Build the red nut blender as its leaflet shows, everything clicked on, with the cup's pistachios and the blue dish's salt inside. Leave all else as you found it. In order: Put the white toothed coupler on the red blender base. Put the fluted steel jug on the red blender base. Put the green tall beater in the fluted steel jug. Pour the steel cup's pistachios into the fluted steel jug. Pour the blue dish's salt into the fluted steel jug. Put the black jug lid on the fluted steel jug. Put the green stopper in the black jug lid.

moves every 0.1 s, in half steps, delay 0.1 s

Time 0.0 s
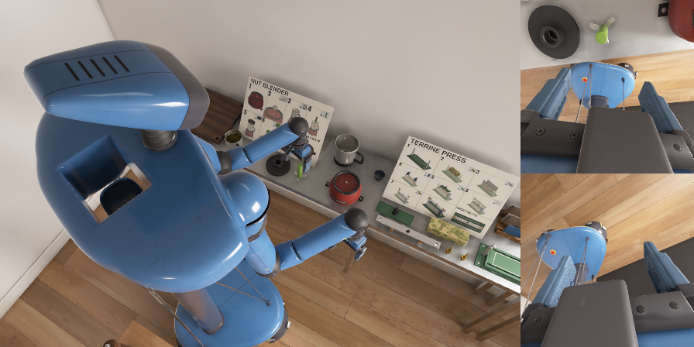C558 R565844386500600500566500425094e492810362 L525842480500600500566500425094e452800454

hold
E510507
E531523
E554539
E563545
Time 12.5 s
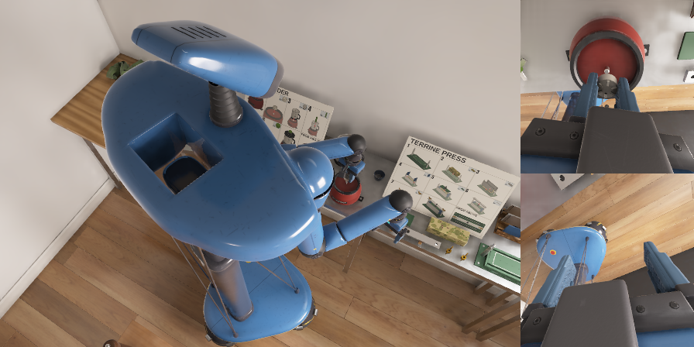C558 R602845401500600500566500425094e530810377 L578856467500600499570500428027e498796460

hold
hold
hold
L505516504
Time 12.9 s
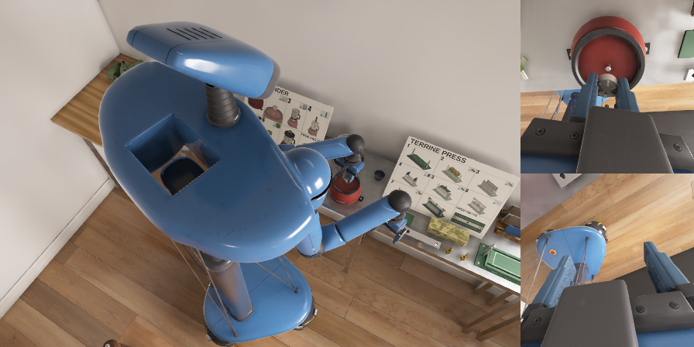C558 R601844400500600500566500425094e529810377 L577855467500600500570500428027e498796460

L505532504
L502534503
L502530503502500499500
L501524502
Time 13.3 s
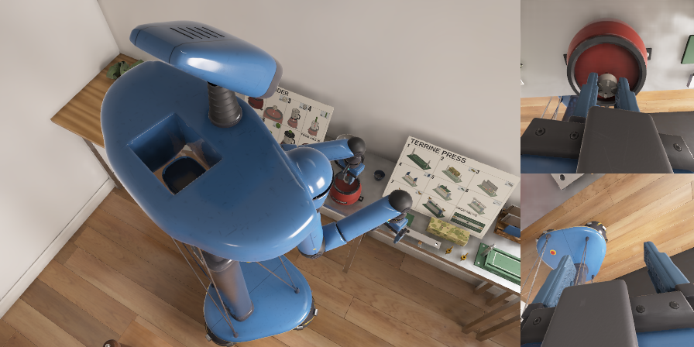C558 R602844401500600500566500425094e530810377 L578861467500600499570500428027e499795460

L500520500
L500524500
L500530500
L500528500
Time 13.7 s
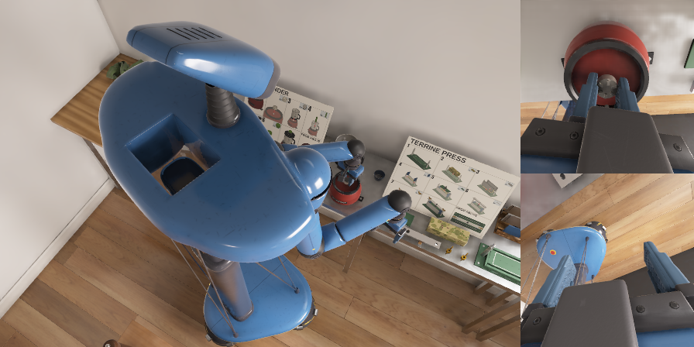C558 R601844400500600500566500425094e530810377 L578865468500600500570500428027e500794460

L501524502
L501524502
hold
hold
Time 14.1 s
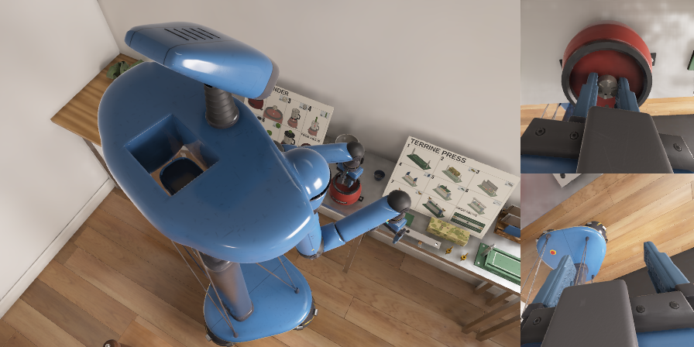C558 R601844400500600500566500425094e529810377 L578866468500600500570500428027e500794460

L501516502
L501510502
L501504502
L503498500
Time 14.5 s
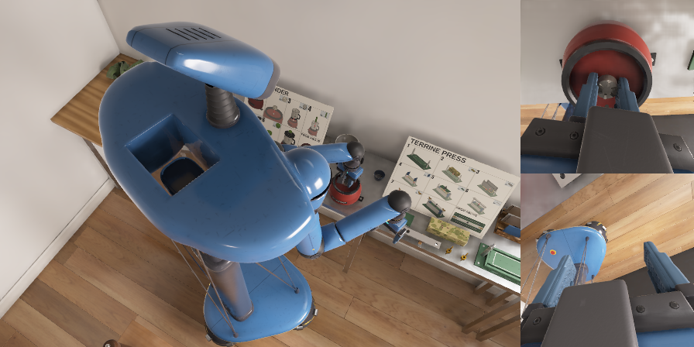C558 R601844400500600500566500425094e530810377 L578866468500600500570500428027e500794460

hold
hold
hold
L503498500500500500527
hold
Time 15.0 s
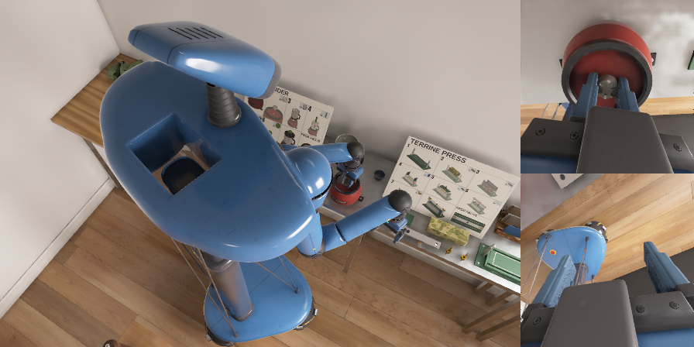C558 R602844401500600500566500425094e530810377 L578866467500600500570500428027e500795460

hold
hold
hold
hold
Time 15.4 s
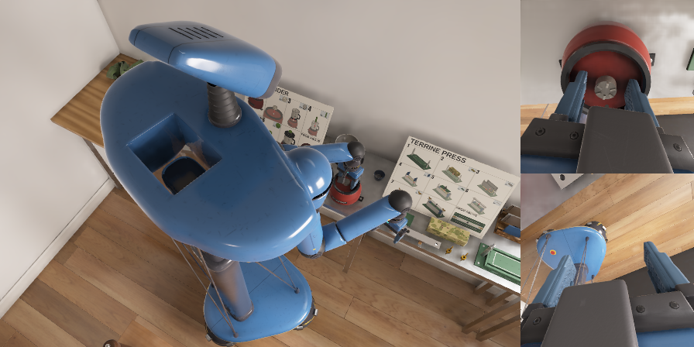C558 R602844401500600500566500425094e530810377 L578866468500600500570500428053e500794460

L498488501
L500468503
L503452520
L506440548
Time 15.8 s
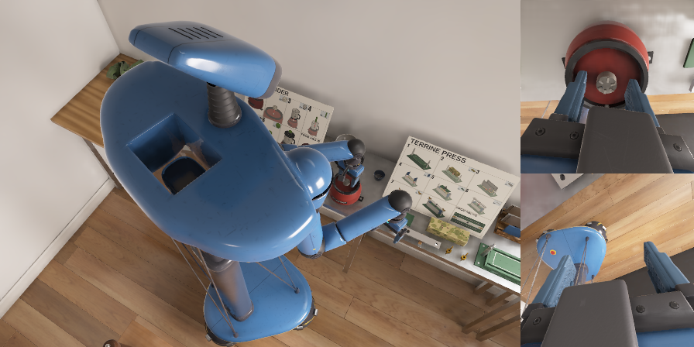C558 R602844401500600500566500425094e530810377 L578861468500600500570500428054e499795460

L509438573
L510446587
L510454594
L510460597
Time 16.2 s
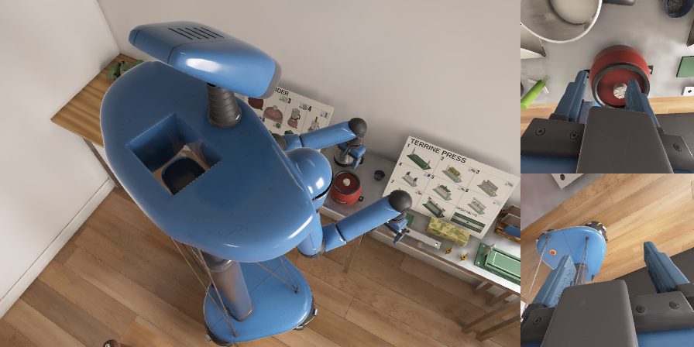C558 R602844401500600500566500425094e530810377 L580849485500600500570500428054e502792466

L511466596
L511478596
L509494580
L505512551
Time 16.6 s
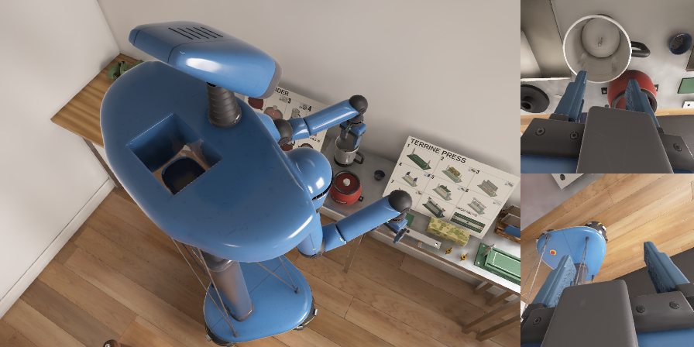C558 R602844401500600500566500425094e530810377 L583843506500600500570500428054e508785477

L502518523
L500510507
hold
hold
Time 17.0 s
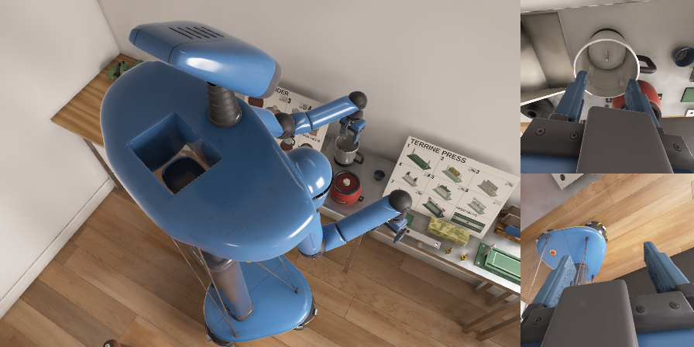C558 R602844401500600500566500425094e530810377 L583846511500600500570500428054e510781481

hold
L499514498
L497528500
L497534500
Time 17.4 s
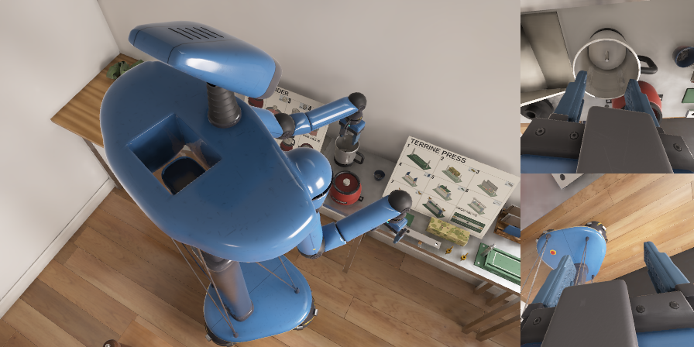C558 R602844401500600500566500425094e530810377 L583848511500600500570500428054e510781480

L499536498
L499536498500502500500
L500530500
L500524500
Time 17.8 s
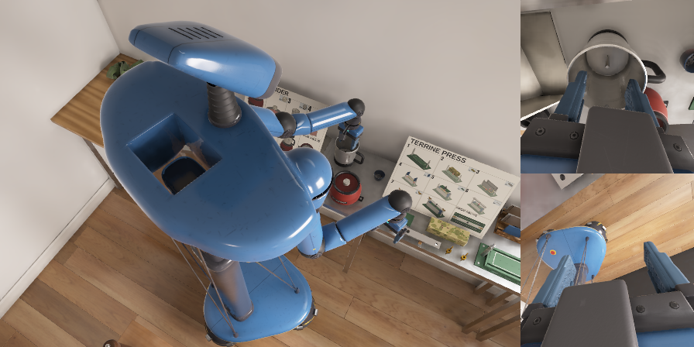C558 R602844401500600500566500425094e530810377 L583856511499600500569500428054e511780481

L500520500
L499512498
hold
hold
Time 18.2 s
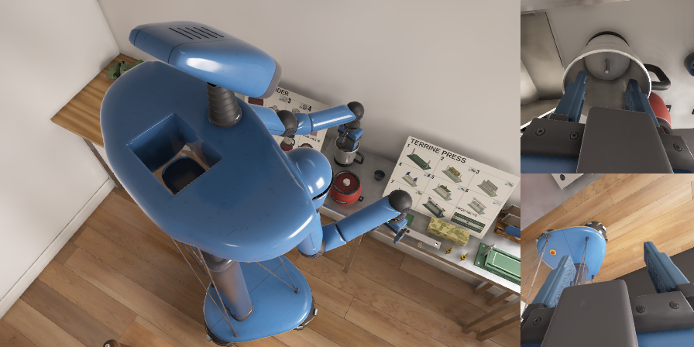C558 R602844401500600500566500425094e530810377 L583859511500600500569500428054e512779481

hold
L500502500500500500540
L500506500
hold
hold
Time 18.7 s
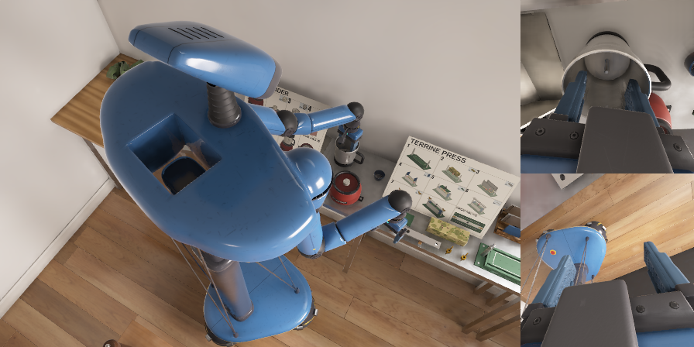C558 R602844401500600500566500425094e530810377 L583860511500600500569500428057e512778481

hold
hold
hold
L500494500
L501478502
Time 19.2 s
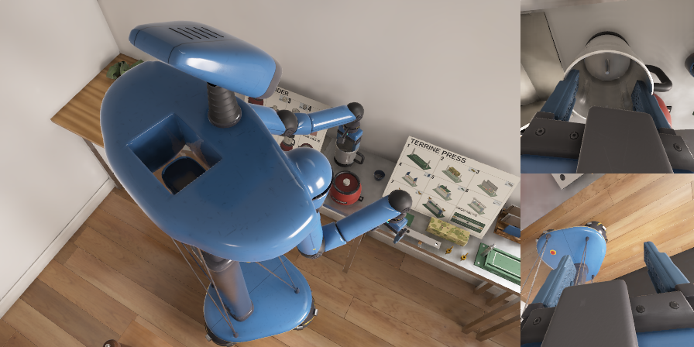C558 R602844401500600500566500425094e530810377 L583860511500600500569500428073e512778481

L502456499500498497500
L502436489501496492500
L499424478502494486500
L497416465504494485500
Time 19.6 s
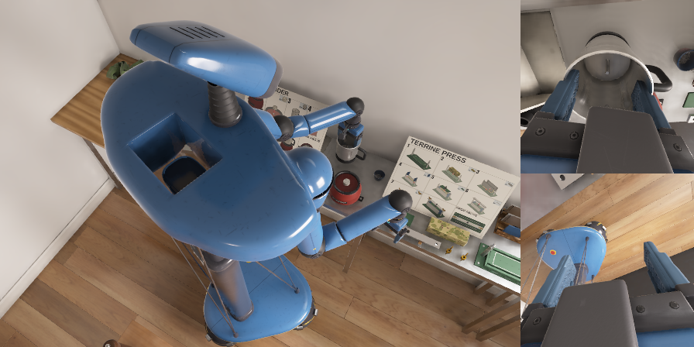C558 R602844401500600500566500425094e530810377 L583850509504600501571498429073e508783480

L496412451503494488500
L496418434503494490500
L493430420501492494500
L490452408498492501500
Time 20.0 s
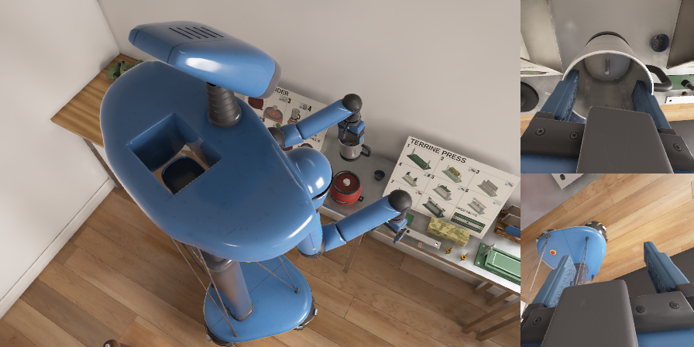C558 R602844401500600500566500425094e530810377 L582832497513599503574493433073e501792473

L488472400496492505500
L487494398496494511500
L486512401495494514500
L489526424495494514500
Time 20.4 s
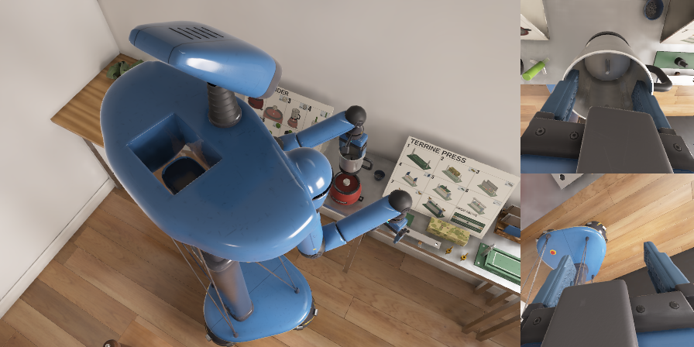C558 R602844401500600500566500425094e530810377 L579828476507600502578496437073e500794464

L492534459496496511500
L497526485498498507500
L499510496
hold
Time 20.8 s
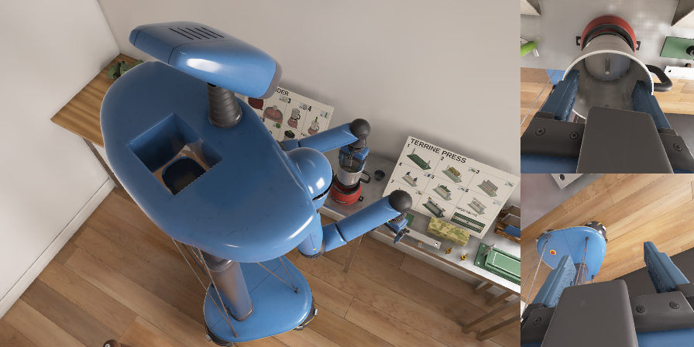C558 R602844401500600500566500425094e530810377 L578834468499600500580500440073e500794460

hold
hold
hold
hold
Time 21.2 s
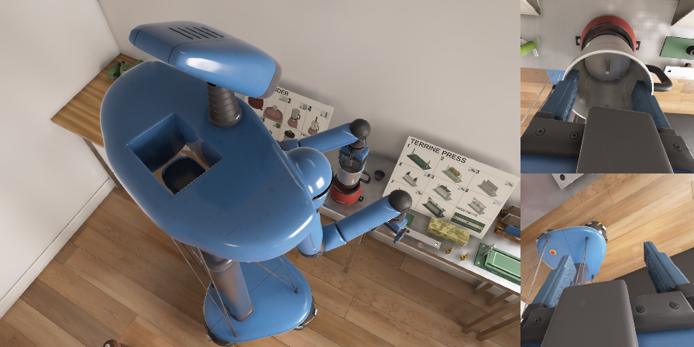C558 R602844401500600500566500425094e530810377 L578834467499600500580500440073e501794460

hold
hold
hold
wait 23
L499506498
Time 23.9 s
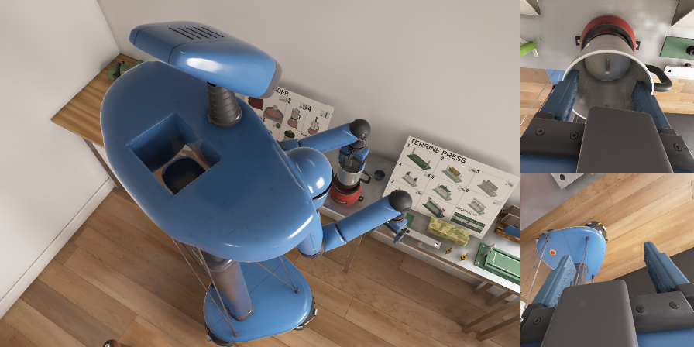C558 R602844401500600500566500425094e530810377 L578834467499600500580500440073e501794460

L498516497
L496522498500500497500
L497520500
L500518500500500500500
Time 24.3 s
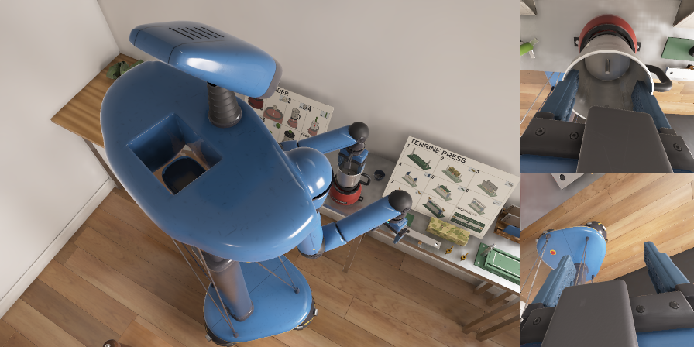C558 R602844401500600500566500425094e530810377 L577838467500600500580500440073e499795460

L500516500
L500518500
L500518500
L499524498
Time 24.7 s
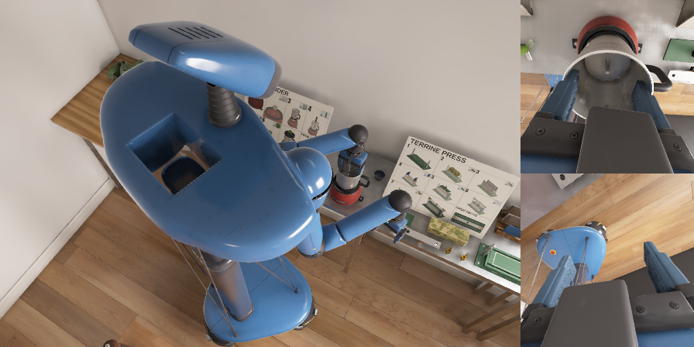C558 R602844401500600500566500425094e530810377 L578841467500600500580499440073e499795460

L500530500
L500530500
hold
hold
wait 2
